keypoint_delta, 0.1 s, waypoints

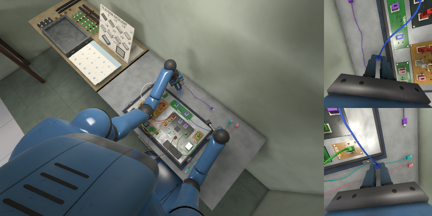R 274 1055 267, 10 95 30, 70 -28 66, 17. L 61 1038 602, 26 96 -13, -90 19 -39, 17. Base. Camera 1155, -5 92 39, 100 6 0

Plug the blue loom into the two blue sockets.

R499499501512496508489506486 L501499499512498508482504495 B501499500
